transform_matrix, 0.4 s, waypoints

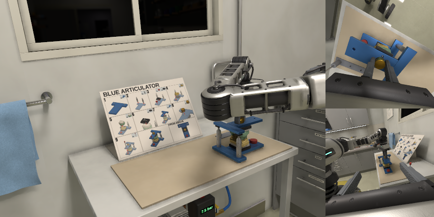R 342 -116 270, 0 99 -15, 100 1 6, 110. L 382 257 141, 0 0 -100, -34 94 0, 27. Base. Camera -372 860 474, 90 -34 -28, -38 -92 -8
right matrix: -0.060 0.998 -0.003 0.342 0.146 0.012 0.989 -0.116 0.988 0.059 -0.146 0.270; gripper: 0.110
left matrix: -0.940 -0.341 0.000 0.382 -0.341 0.940 0.000 0.257 0.000 0.000 -1.000 0.141; gripper: 0.027
base: 0.000 0.000 0.000

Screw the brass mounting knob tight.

right matrix: -0.059 0.998 -0.003 0.342 0.146 0.012 0.989 -0.116 0.988 0.058 -0.146 0.270
left matrix: -0.943 -0.334 0.000 0.382 -0.334 0.943 0.000 0.258 0.000 0.000 -1.000 0.140; gripper: 0.038
